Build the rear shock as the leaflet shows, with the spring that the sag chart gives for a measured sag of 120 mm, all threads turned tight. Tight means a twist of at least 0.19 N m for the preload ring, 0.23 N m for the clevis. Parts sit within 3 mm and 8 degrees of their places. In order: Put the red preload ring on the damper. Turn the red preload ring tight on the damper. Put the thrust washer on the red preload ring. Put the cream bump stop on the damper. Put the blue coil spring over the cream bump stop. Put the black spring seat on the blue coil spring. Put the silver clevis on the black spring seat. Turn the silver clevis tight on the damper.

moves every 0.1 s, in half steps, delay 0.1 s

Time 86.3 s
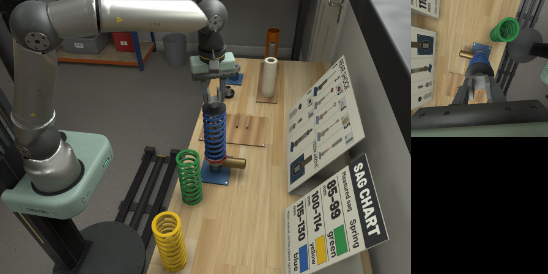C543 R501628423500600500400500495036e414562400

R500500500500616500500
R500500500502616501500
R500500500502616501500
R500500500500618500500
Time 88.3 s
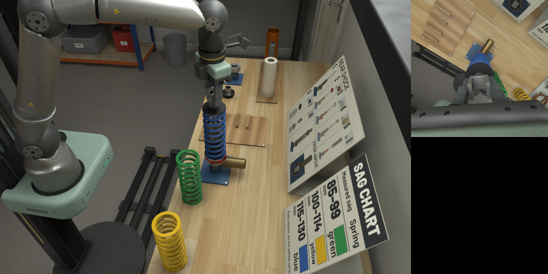C543 R501629423500600500540500408040e412561414

hold
hold
R500500500500500500500
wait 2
R500502500500462500500
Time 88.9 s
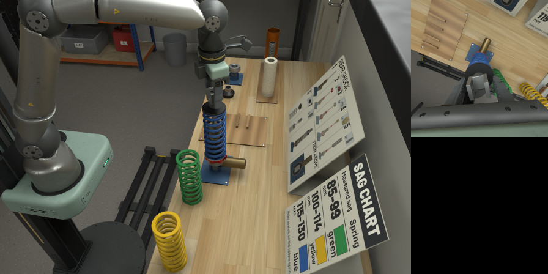C543 R501628422500600500533500406054e412561415

R500502500500424500500
R500500500500402500500
R500500500500388500500
R499500502500384500500
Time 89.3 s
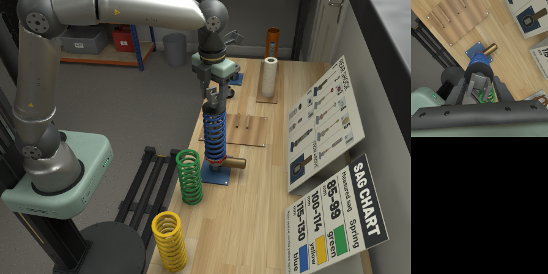C543 R501629423500600500580500441054e412561413

R500500500500384500500
R500500500500382500500
R500500500500382500500
R500500500500384500500
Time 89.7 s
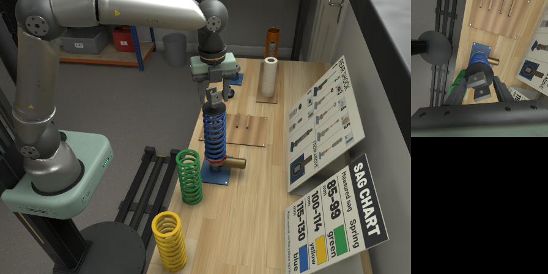C543 R501629423500600500596500526054e412561411

R500500500500384500500
R500500500500384500500
R500500500500382500500
R500500500500382500500e505504480
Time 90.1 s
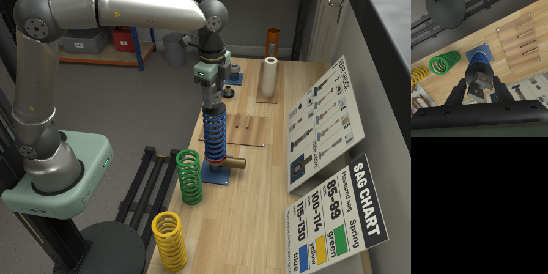C543 R501629422500600500540500592054e412561408

R500500500500384500500
R500500500500384500500
R499500502500384500500
R500500500498382499500
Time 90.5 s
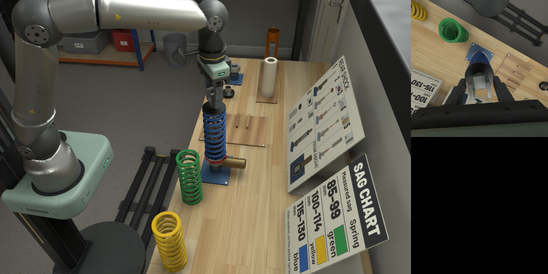C543 R501629423500600500453500588054e413561405

R500500500500384500500
R500500500500384500500
R500500500500386500500
R500500500500396500500
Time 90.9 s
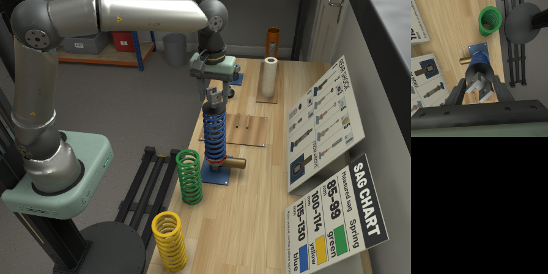C543 R501628422500600500402500519054e413562401

R500502500500412500466
R500500500498448499500
hold
R500500500500498500500
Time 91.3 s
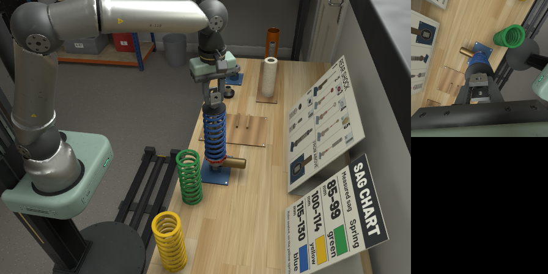C543 R501629423500600500406500467030e414563399

R500500500500506500500
R500500500500538500500
R500500500500574500500
R500500500500598500500
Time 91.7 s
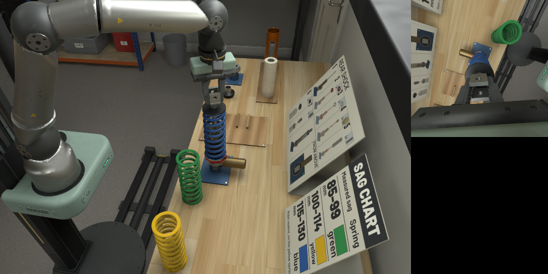C543 R501629423500600500401500486029e414563400

R500500500500610500500
R500500500500616500500
R501500498500616500500
R501500498500616500500
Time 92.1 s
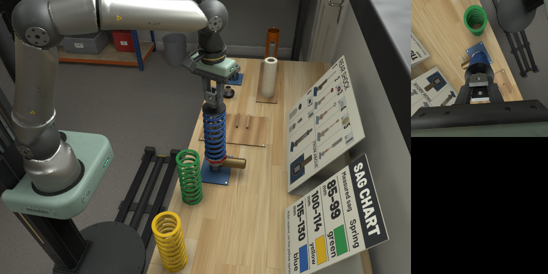C543 R501629423500600500424500565029e413562403

R500498500500618500500
R500498500500618500500
R501498498500616500500e499498506
R501498498500616500500
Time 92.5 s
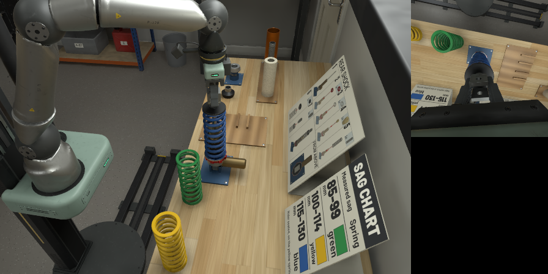C543 R501629423500600500503500600029e413561407

R501498498500618500500
R501498498500618500500
R501498498500618500500
R501498498500616500500
